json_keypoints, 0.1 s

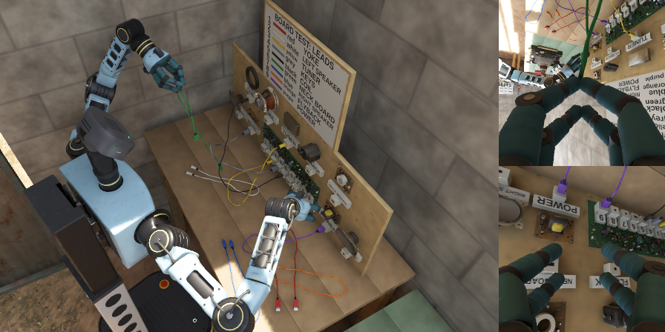R 496 -368 258, 71 13 -69, -18 98 0, 39, tips 19 -28 131, 19 28 131, -19 28 131, -19 -28 131. L 399 126 513, 17 -80 -58, 98 21 0, 0, tips 18 5 132, 19 -8 132, -19 -6 133, -19 5 133. Base. Camera -159 -811 1318, 45 49 -75, 73 -68 0
{"right": {"points": [411.4, -384.0, 341.1, 501.7, -397.6, 257.7, 491.2, -339.1, 258.0], "thumb": [18.8, -27.8, 130.5], "index": [18.6, 27.8, 131.0], "middle": [-18.6, 28.0, 130.9], "ring": [-18.6, -28.1, 130.9]}, "left": {"points": [379.0, 221.7, 582.0, 408.8, 127.8, 512.8, 389.2, 123.7, 512.8], "thumb": [18.2, 4.5, 131.9], "index": [18.6, -8.4, 132.4], "middle": [-18.6, -5.7, 133.3], "ring": [-18.6, 5.4, 133.3]}, "base": [0.0, 0.0, 0.000]}

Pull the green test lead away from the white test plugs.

{"right": {"points": [411.3, -383.8, 341.4, 501.5, -397.6, 257.9, 491.1, -338.9, 258.2], "thumb": [18.8, -27.6, 130.4], "index": [18.6, 28.3, 130.9], "middle": [-18.6, 27.8, 131.0], "ring": [-18.6, -27.6, 130.9]}, "left": {"points": [377.5, 212.9, 582.0, 407.7, 118.6, 513.4, 388.1, 114.5, 513.4], "thumb": [18.2, -2.7, 128.7], "index": [18.6, 3.0, 127.3], "middle": [-18.6, 7.6, 127.2], "ring": [-18.6, -7.9, 127.2]}}
